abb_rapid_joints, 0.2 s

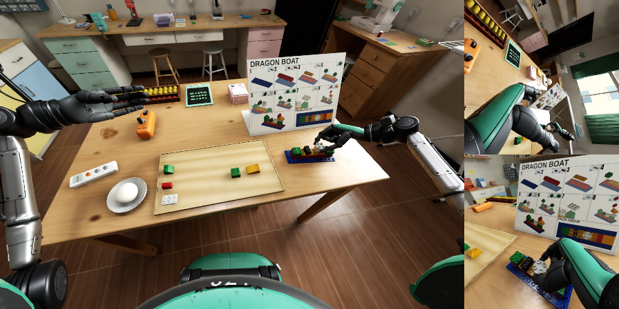R joints 24 52 -7 75 101 -70 -19, 515 -354 63, -18 61 -77, 96 29 1, 13, tips 15 27 124, 15 66 125, 7 44 63, -10 42 56, -22 42 51. L joints 17 27 21 108 97 -76 60, 497 239 299, 0 -99 13, -93 5 37, 96, tips 15 12 123, 21 -106 124, 4 -106 125, -13 -107 122, -28 -104 102. Torso joints 229. Base. Head -2 44. Camera 142 -3 511, 61 -2 -79, -3 -100 0
T_ROB_R: MoveAbsJ [24.4,51.7,-7.5,74.5,100.9,-70.3,-19.3], vmax, fine, tool0;
T_ROB_R: g_MoveTo 13.3;
T_ROB_R: Set_thumb [15.2,27.1,124.1];
T_ROB_R: Set_index [15.0,66.4,125.2];
T_ROB_R: Set_middle [6.9,44.4,62.6];
T_ROB_R: Set_ring [-10.5,42.2,56.0];
T_ROB_R: Set_little [-22.0,41.7,50.8];
T_ROB_L: MoveAbsJ [17.2,27.1,21.4,107.6,97.4,-76.1,59.7], vmax, fine, tool0;
T_ROB_L: g_MoveTo 96.0;
T_ROB_L: Set_thumb [15.0,12.0,123.1];
T_ROB_L: Set_index [21.1,-105.6,124.2];
T_ROB_L: Set_middle [4.0,-106.2,125.3];
T_ROB_L: Set_ring [-12.6,-106.9,121.5];
T_ROB_L: Set_little [-28.1,-104.4,102.2];
Set_torso [228.7];
Set_base [0.0,0.0,0.0];
Set_head [-1.9,44.4];

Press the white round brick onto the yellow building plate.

T_ROB_R: MoveAbsJ [24.4,51.6,-7.5,74.4,100.8,-70.2,-19.5], vmax, fine, tool0;
T_ROB_R: g_MoveTo 0.2;
T_ROB_R: Set_thumb [19.8,64.5,107.4];
T_ROB_R: Set_index [22.1,29.4,107.3];
T_ROB_R: Set_middle [6.9,44.5,62.5];
T_ROB_R: Set_ring [-10.7,42.5,55.6];
T_ROB_R: Set_little [-21.4,41.1,50.9];
